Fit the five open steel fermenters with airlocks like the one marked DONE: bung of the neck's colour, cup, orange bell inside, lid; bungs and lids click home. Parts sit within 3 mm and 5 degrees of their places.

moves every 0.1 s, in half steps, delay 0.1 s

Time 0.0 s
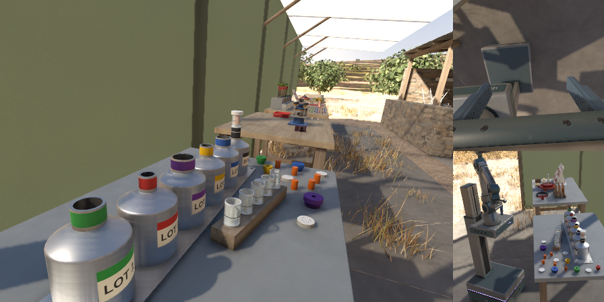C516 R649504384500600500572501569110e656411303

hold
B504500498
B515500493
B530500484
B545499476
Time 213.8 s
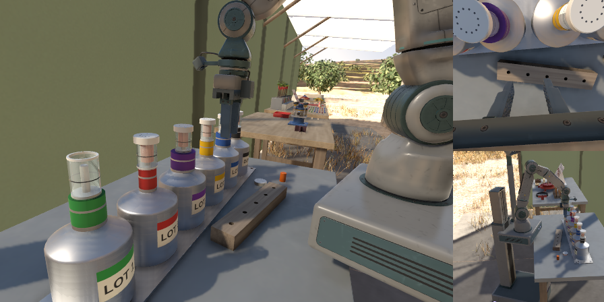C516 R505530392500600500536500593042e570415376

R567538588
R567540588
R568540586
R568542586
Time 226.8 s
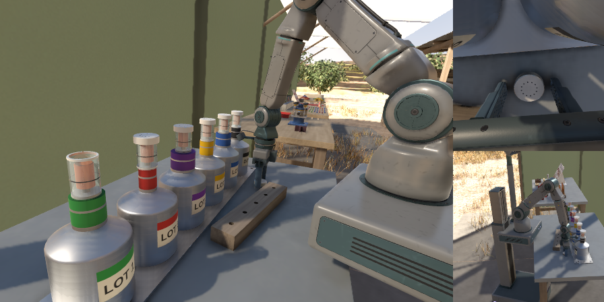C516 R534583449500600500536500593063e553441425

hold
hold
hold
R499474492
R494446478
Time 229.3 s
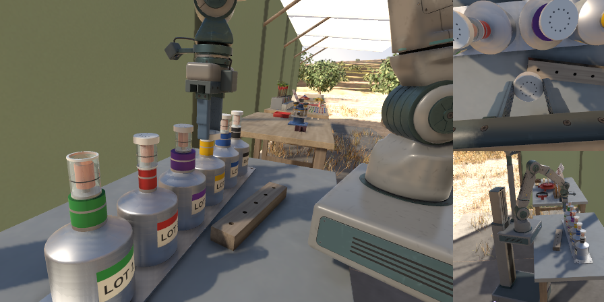C516 R491524366501600500536499593042e563416371

R427460415
R424464415e450524467
R423468417
R421472415
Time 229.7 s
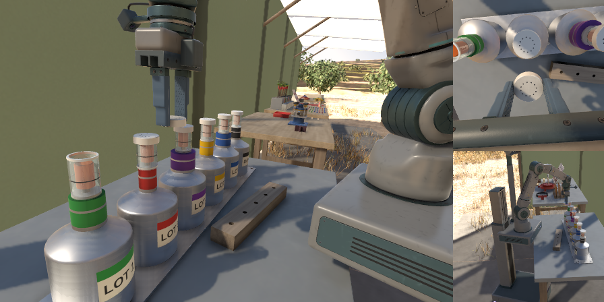C516 R476516349501600500536499593042e554421366

R417484417
R421498423
R437520440
R459534464
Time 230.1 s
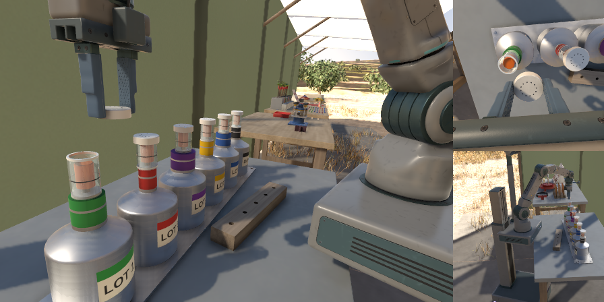C516 R460513332501600500536499593042e540430358

R481528486
hold
R500500500
hold
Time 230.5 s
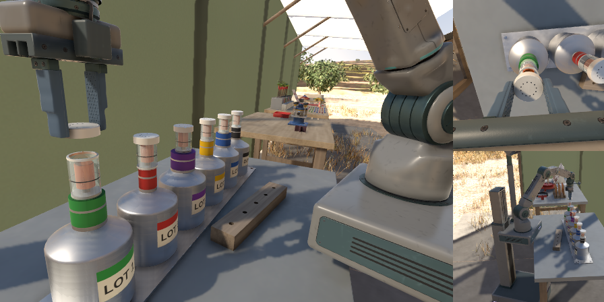C516 R455518327501600500535500593042e534435355

hold
R499512502
R499524502
R499532502
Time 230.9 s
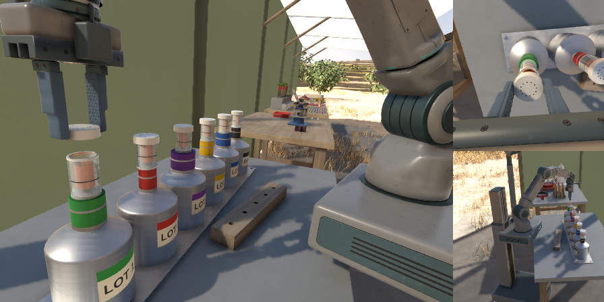C516 R455519327500600500535500593042e534435355

R499530502
R499526502
R500522500
R500518500
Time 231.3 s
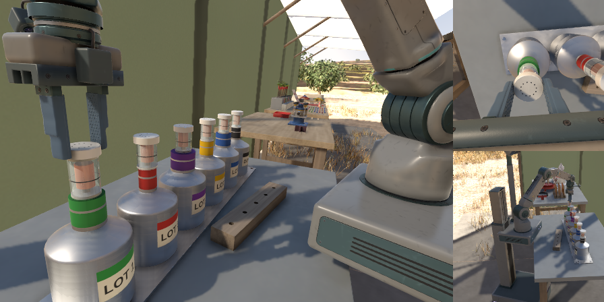C516 R454525327501600500535500593042e532437355

R500514500
R502514501
R500522500
R500526500500500500500
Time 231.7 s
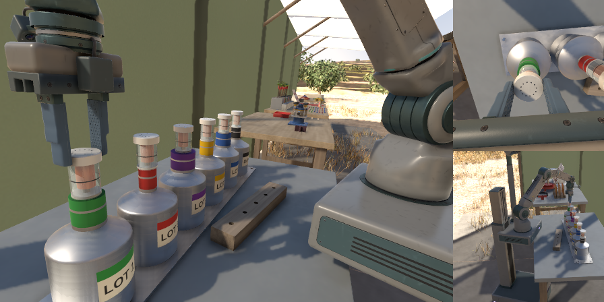C516 R454526327500600500536500593042e532437355

R500530500
R500532500
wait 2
R500518500
R500504500500500497516
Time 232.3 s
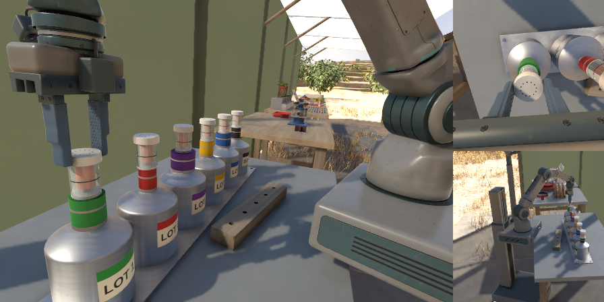C516 R454526327499600500536500593042e532437355

R500502500
hold
hold
R500494500
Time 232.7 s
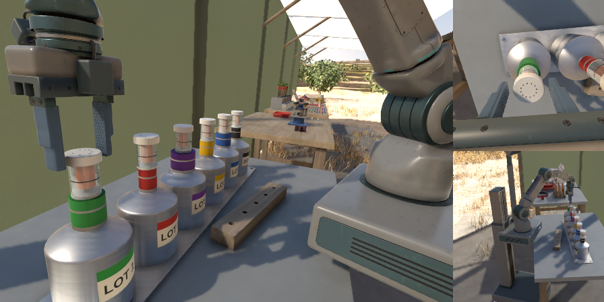C516 R454527327500600500536500593058e532437355

R501476498
R507452498
R526430489
R546422482500500500540
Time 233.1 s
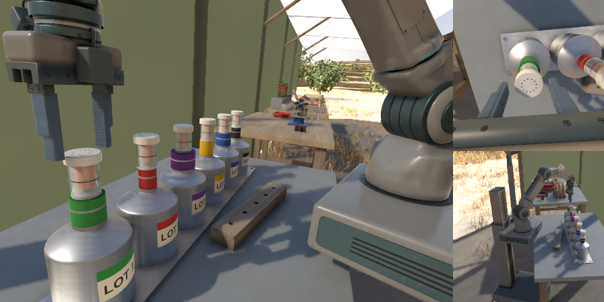C516 R455522327500600500536500593058e533436355

R562422477500500500540
R570426473500500500540
R574434471500500500513
R574440471
